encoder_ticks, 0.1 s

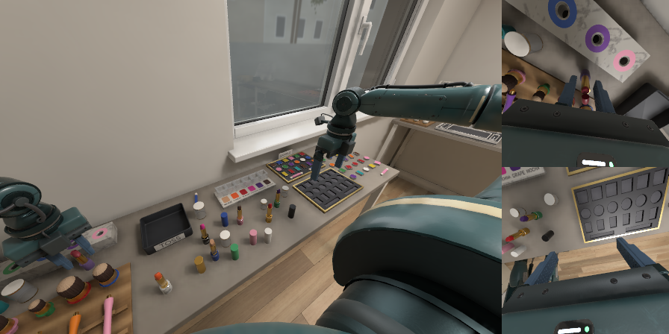R joints 19 110 -22 109 107 -82 11, 332 -486 157, 0 0 -100, 0 -100 0, 110. L joints 93 39 -102 89 -87 80 -109, 511 194 53, 1 -1 -100, 35 -94 1, 32. Torso joints 326. Base. Camera 103 -48 471, 69 -45 -57, -54 -84 0
2259,3300,1801,3287,3270,1114,2171,110,3108,2491,890,3064,1053,2955,804,32,326,0,0,2048

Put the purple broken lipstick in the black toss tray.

2259,3300,1801,3287,3270,1114,2171,110,3108,2491,890,3064,1052,2956,810,0,326,0,0,2048
